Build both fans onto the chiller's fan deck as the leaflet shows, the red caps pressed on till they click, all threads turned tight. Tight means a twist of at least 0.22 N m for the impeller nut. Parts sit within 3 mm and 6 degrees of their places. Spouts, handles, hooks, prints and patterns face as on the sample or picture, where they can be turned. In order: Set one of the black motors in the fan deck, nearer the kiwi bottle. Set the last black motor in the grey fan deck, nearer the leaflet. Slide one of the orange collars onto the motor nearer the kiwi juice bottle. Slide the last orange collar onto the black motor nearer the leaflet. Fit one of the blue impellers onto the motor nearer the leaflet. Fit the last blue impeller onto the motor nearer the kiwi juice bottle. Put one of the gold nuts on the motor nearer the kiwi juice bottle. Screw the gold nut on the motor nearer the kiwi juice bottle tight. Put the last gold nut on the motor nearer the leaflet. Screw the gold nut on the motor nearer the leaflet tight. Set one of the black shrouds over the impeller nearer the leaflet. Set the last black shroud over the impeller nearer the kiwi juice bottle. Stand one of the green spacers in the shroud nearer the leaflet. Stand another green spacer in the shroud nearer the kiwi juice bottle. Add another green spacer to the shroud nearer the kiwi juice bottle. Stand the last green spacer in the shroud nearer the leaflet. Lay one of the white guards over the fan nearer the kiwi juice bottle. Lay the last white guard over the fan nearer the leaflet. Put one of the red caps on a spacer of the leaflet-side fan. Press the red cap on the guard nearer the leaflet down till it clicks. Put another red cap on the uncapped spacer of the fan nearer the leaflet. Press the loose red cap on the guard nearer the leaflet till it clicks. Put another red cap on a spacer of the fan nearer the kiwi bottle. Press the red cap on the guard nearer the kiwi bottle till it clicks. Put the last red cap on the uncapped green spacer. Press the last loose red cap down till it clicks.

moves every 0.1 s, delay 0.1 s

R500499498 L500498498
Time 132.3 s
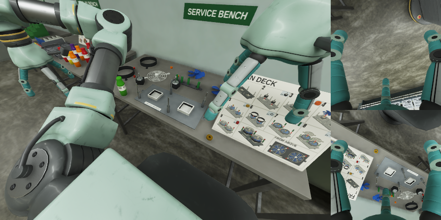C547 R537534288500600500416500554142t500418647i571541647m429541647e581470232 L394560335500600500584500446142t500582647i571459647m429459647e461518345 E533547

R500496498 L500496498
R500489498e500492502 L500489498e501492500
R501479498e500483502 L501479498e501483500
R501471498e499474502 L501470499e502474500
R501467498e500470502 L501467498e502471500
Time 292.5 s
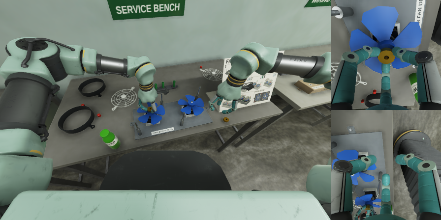C552 R563600331500600500465500406043t500471646i526515646m474515646e621534291 L478615342500600499551499414026t500522646i517490645m482489646e415534317 E500552

L500498498501574500500t500490496i491508495m512507494
L500498498500550500500t500497499i497503499m504503499
L500498498500519500500t500501500i500499500m499500500
L499498498500482500500t500502500i502499500m498499500
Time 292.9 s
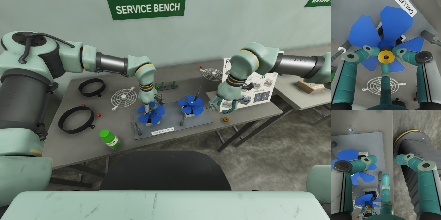C552 R563600331500600500465500406043t500471646i526515646m474515646e621534290 L478615342500600500482500402028t500523646i518490646m480489646e416531317 E500552

L499498498500455500500t500503500i503498500m498498500
L499499498500437500500t500503500m498498500
L499499499500429500500i502499500
L499499499500426500500i502499500m498499500
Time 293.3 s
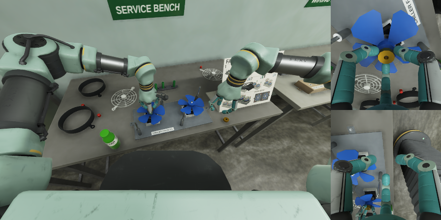C551 R563600331500600500465500406043t500471646i526515646m474515646e621534291 L478614342500600500526500403034t500526646i521488646m478487646e416532317 E500552

L499499499500425500500t500501500i503498500m498499500
L498499498500425500500t500501500
L499499499500425500500
L499499498500425501500t500501500i501499501
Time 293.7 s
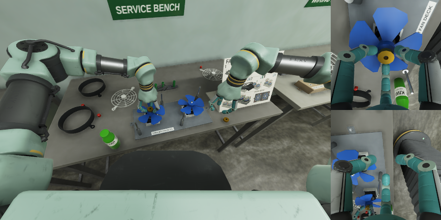C552 R563600331500600500465500406043t500471646i526515646m474515646e621534290 L478614342500600500591500460039t500527646i524486646m476486647e414536317 E500552

L499499499500425500500e498518501
L499498499500425500500
L499499499500425500500
L499498498500425500500
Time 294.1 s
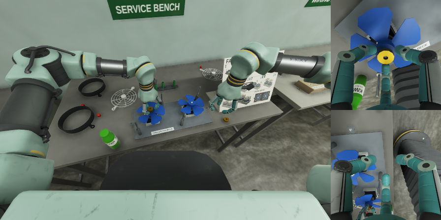C551 R563599331500600500465500406043t500471646i526515646m474515646e621533291 L478614342500600500596500528040t500528646i524486647m476486647e413539317 E500552

L499498498500424501500
L499499498500424501500
L499499499500424500500
L499499499500425500500
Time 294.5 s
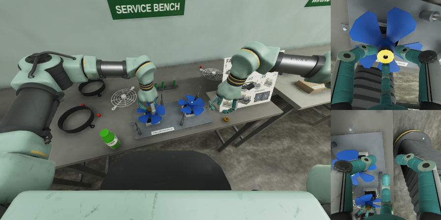C551 R563599331500600500465500406043t500471646i526515646m474515646e621533290 L478614342500600499547501588040t500528646i524486647m476486647e413543317 E500552

L499499499500425500500
L499499499500425500500
L499499499500425501500
L499498499500425501500
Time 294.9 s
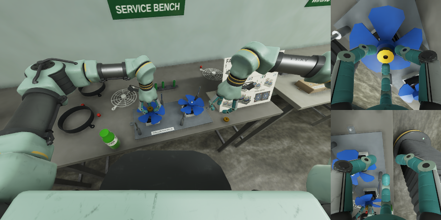C552 R563599331500600500465500406043t500471646i526515646m474515646e621533290 L478614342500600499460501592040t500528646i524486647m476486647e412550317 E500552

L499498498500425501500
L500498498500425500500
L500499498500425500500
L499499499500425500500
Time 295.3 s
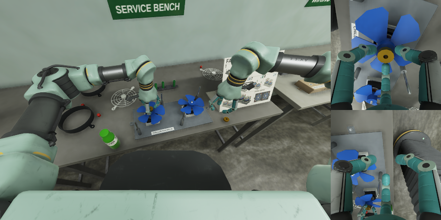C552 R563599331500600500465500406043t500471646i526515646m474515646e621533290 L478613342500600499411500545040t500528646i524486647m476486647e412554317 E500552

L499499499500425500500
L499499499500424500500e505525498
L499499498500427500500t500496500i496503500m503502500
L499499498500441500500t500495500i495503500m504503500
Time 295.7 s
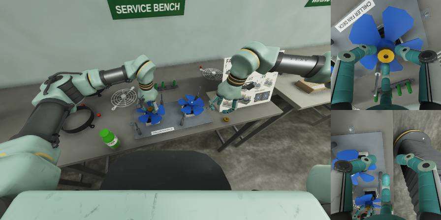C551 R563599331500600500465500406043t500471646i526515646m474515646e621533290 L478614342500600499409500458039t500527646i524486647m476486647e413562316 E500552

L499499498500459501500i495503500
L499499499500477500500t500495500i496503500m504503500
L499499499500489500500t500497499i495503498m504502498
Lt500493497i491505495m509505496
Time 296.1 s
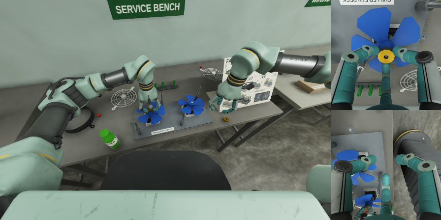C552 R563599331500600500465500406043t500471646i526515646m474515646e621533290 L478614342500600499430500429029t500523647i519489647m480488647e413566315 E500552

Lt500492496i489506494m510506495
Lt500491496i488506494m511507495
hold
L499498499500504500500
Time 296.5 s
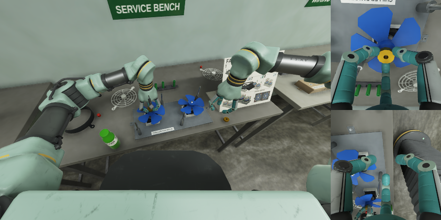C552 R563599331500600500465500406043t500471646i526515646m474515646e621533290 L478614342500600499430500428027t500522646i518490646m481489646e413566315 E500552

L499498498500523500500
L499498498500545500500
L499498498500564500500
L499498498500573499500
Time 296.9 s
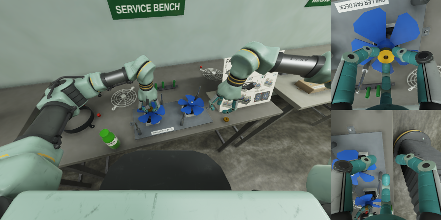C552 R563599331500600500465500406043t500471646i526515646m474515646e621533290 L478614342500600499410499457027t500522646i518489646m481490646e413563316 E500552

L499498498500576499500
L499498498500577499500i490508495m511505495
L498498498500578499500
L498498498500578499500t500491496i489508494m513505494
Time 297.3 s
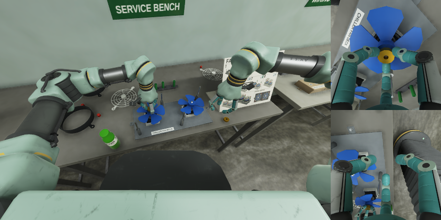C552 R563599331500600500465500406043t500471646i526515646m474515646e621533290 L478614341500600499407500536027t500522646i518489646m481490646e412556316 E500552

L498498499500578500500
L498498499500578500500t500490496i488509494m514506494
L498498499500578500500i487509493m514506493
L498498499500578499500t500488495i486510492m516507492
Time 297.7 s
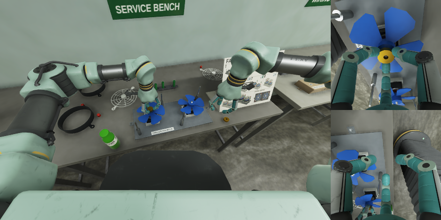C552 R563599331500600500465500406043t500471646i526515646m474515646e621533290 L477614341500600499463501593027t500521646i518489646m481490646e412549317 E500552

L498498499500578499500i485511492m517508492
L498498499500578499500
L498498499500578499500
L498498500500578499500
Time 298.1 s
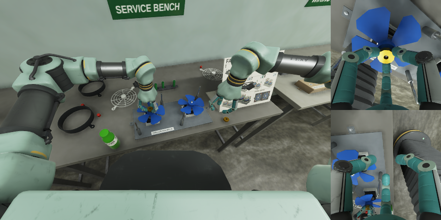C552 R563599331500600500465500406043t500471646i526515646m474515646e621533290 L477614342500600499543501590026t500521646i517489646m480491646e412544317 E500552

L498497500500579499500m519506491
L499499498500491500500i488512492m520505491
Li490514493m521503491
hold
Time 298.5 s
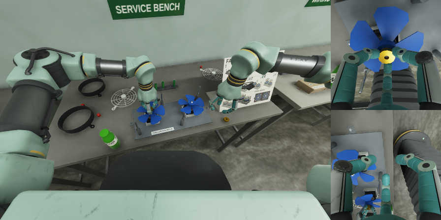C552 R563599331500600500465500406043t500471646i526515646m474515646e621533290 L477614342500600499581501559026t500521646i514487646m479492646e413540317 E500552

hold
Li485512492m517506492
Li483510491m514507493
L498499500500498500500t500491496i486507493m510506495
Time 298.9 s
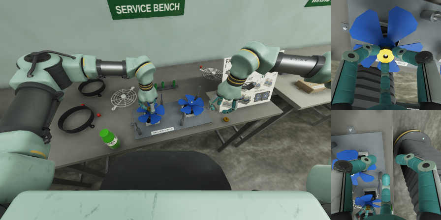C551 R563599332500600500465500406043t500471646i526515646m474515646e620533291 L477614342500600499555501584026t500521646i520491647m484489645e412543317 E500552

L498499499501494500500t500497499i495503498m503502498
L498499499501489500500t500501500i501500500m499500500
L498498499501490500500t500502500i502499500m498499500
L497497500501492500500t500503500i503498500m498498500
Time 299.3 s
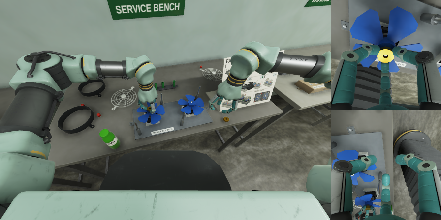C551 R563599331500600500465500406043t500471646i526515646m474515646e620533291 L477614342500600500548500588030t500524646i521491647m482488646e412543317 E500552

L497497500500489500500t500503500i503498500m497498500
L498497499500484500500
L499498499500484500500t500501500m499499499
hold
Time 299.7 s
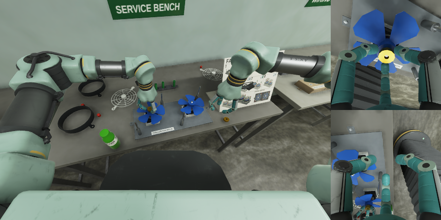C552 R563599331500600500465500406043t500471646i526515646m474515646e621533290 L477613342500600500537500593036t500526646i524489647m479486646e412543317 E500552

Li501498500m498500500
L500499499500498500500t500501500
Li500498500m497500501
Li500498500
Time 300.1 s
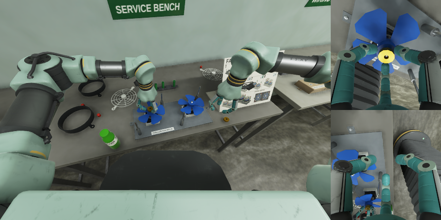C551 R563599331500600500465500406043t500471646i526515646m474515646e621533290 L477613342500600500531500595038t500527646i525488647m478486646e412544317 E500552

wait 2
L499500498
L500502498t500501501
L500502498500501500500
Lt500497500i496502499m503502500
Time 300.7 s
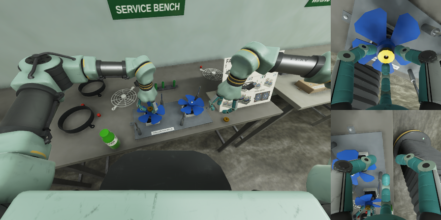C551 R563599331500600500465500406043t500471646i526515646m474515646e621533290 L477614342500600500531500595040t500528647i525486647m476486646e412544317 E500552

Lt500494500i495503500m508505501
L499499499501501500500m503502501
L499499499501502500500t500495500i496502500m504503500
L499499499500503500500i495503500m501501499
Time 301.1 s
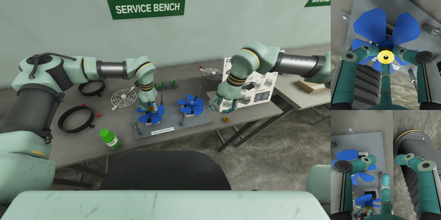C552 R563599331500600500465500406043t500471646i526515646m474515646e621533290 L478614342500600500532500595030t500523647i521488647m480488647e412544317 E500552

L499499499500505500500t500496498i495503498m507504497
L499499498500508500500t500489495i487508493m515509492
L499499498500514500500t500483492i480512488m523513487
L499498498500520500500t500482492i480512488m523513487
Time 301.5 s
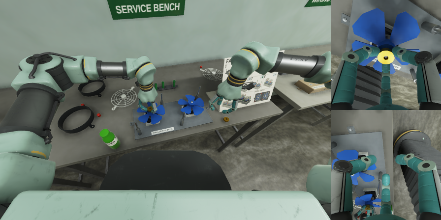C552 R563599331500600500465500406043t500471646i526515646m474515646e621533290 L477614342499600500537500593027t500522646i518489646m481490646e413544317 E500552

L499498499500524500500t500483492
L499498499500525500500i482512489m524512487
L500498498500526500500i483513489m525510487
L499498498500525500500i484515489m525508487
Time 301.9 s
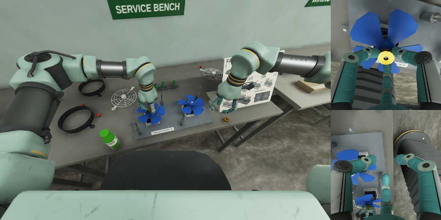C552 R563599331500600500465500406043t500471646i526515646m474515646e621533290 L478614342500600500561500579026t500521646i515487646m480493646e413542317 E500552

L499498498500522500500
L499498499500517500500i485517489m526505487
L499498499500512500500i486519489m527503487
L499498499500510500500
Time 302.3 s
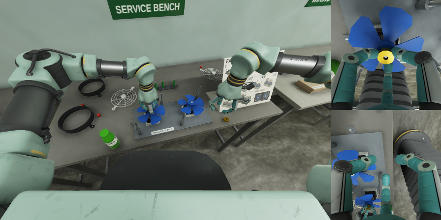C552 R563599331500600500465500406043t500471646i526515646m474515646e621533290 L478615342499600500575500566025t500520646i515486646m480495646e413541317 E500552

L498498499500509500500i487521489m528501488
L499499499500498500500
Lt499484492i488523488m528500487
Lt499484492m529499487
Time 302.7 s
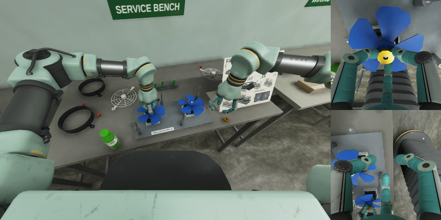C551 R563599331500600500465500406043t500471646i526515646m474515646e621533291 L478615342499600500577501564025t500520646i516486646m481494646e413541317 E500552

hold
hold
R503501500500498500500t500497500i502501500m498501500 L498498499t500492497i491510495m514502495
R509505502500496500500 L498497499t500501500i499500500m500501500
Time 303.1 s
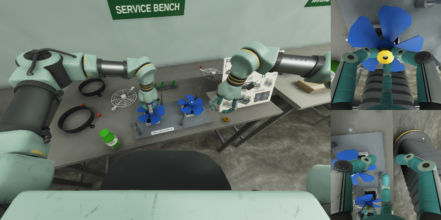C551 R563599332500600500466500406044t500470646i526515646m474515646e620533291 L478615342499600500575501566025t500520646i517486646m481493646e413541317 E500552

R519515505500489500500 L498496499t500502500i501499500m499499500
R528525508500481500500 L498494499t500503500i503499500m498498500
R535534509500472500500 L499486499t500503500i504499500m498497500
R538538510501465500500 L497477499500502500500t500508500i508498500m494493499
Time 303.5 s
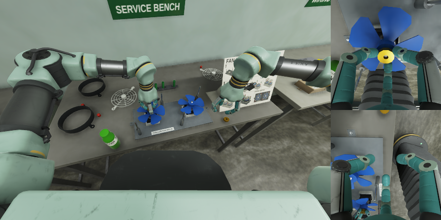C552 R571606334499600499481499402048t500468646i527516646m472516646e624536288 L478613342499600500576501565032t500524646i519485646m477492647e413540317 E500552

R539539510501461499500 L488466501500507500500t500508500i508498500m493491499
R539539511501460499500 L476459503500513500500i507499500m495493500
R539539511501461499500 L460463506500520499500
R537537511501463499500 L450472508500525499500
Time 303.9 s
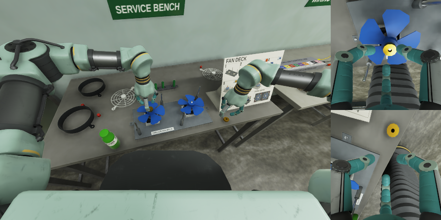C552 R581617337500600500517500402048t500468646i527516646m472516646e626540285 L474604343499600500581501559047t500531646i526483646m472485646e411535316 E500552

R532531509501470500500 L450484508500523499500i501501500
R524524506500478500500 L459492507500519500500
R515515503 L473497504
hold
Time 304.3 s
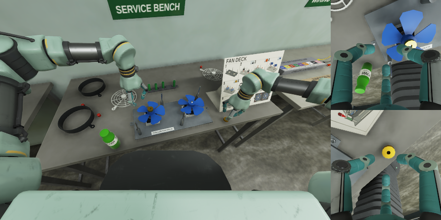C551 R591627340500600500547500412048t500468646i527516646m472516646e628544283 L460599345500600500592500539048t500532646i527484646m472484647e400529310 E500552

hold
hold
R500498499
hold
R499499499
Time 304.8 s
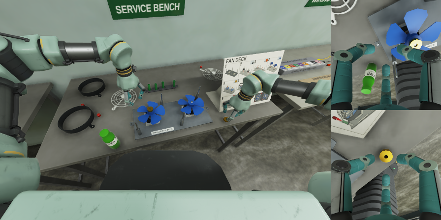C551 R593628340500600500549500413048t500468646i527516646m472516646e628545283 L458599346500600500593500536048t500532646i528484646m472484647e398529308 E500552

R499505499
R499513499
R499522500
R500526500t500504500i497498500m503498500
R500525499t500512500i490494500m510494500
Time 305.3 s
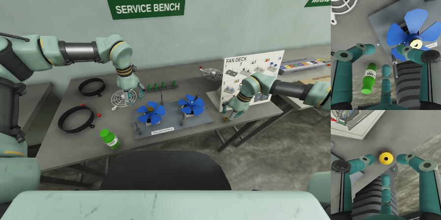C551 R593633341500600500549500413048t500468646i527516646m472516646e627548284 L458599346500600500593500536048t500532646i528484646m472484647e398529309 E500552

R500518499
R499510499t500502499i497498499m503498499
Rt500506497i491495496m509495496
R499501498t500511495i486492493m514492493
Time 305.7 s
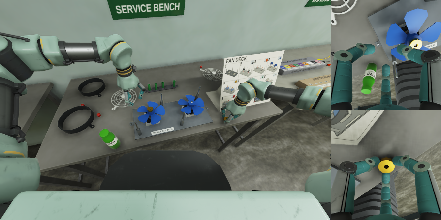C552 R593639341500600500549500413031t500477646i520511646m480512646e626551285 L458599346500600500593500536048t500532646i528484646m472484647e398529308 E500552

Rt500514495i482490492m517490492
hold
hold
R499499499i484492492m517491492
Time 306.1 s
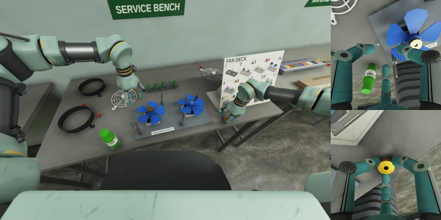C551 R593639341500600500549500413026t500479645i518510646m481510645e626551285 L458599346500600500593500536048t500532646i528484646m472484647e398529309 E500552

hold
R499497499
R498487499
R496476500501499500500
R490464502501496500500e497480504 Le501501501
R484459503500490499500e494478508
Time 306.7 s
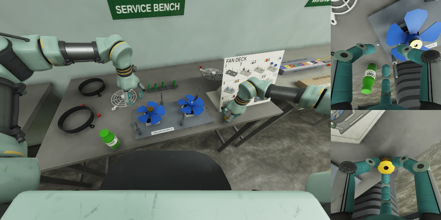C552 R592635341500600500550500413026t500479645i518510646m481511646e626550285 L458599346500600500593500536048t500532646i528484646m472484647e398529308 E500552

R477458505500480499500e490475512
R472461506500470499500
R468465507500462500500
R465469508500457500500
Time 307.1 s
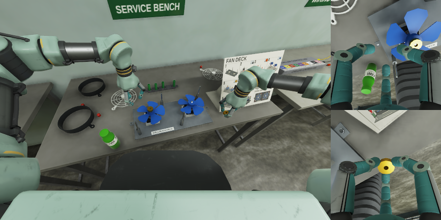C551 R585622343500600500571500429026t500479645i518510646m481511646e624540288 L458598346500600500593500536048t500532646i528484646m472484647e398529308 E500552

R462472509500455500500
R460475509500454500500
R459477510500453500500
R458480510500453500500
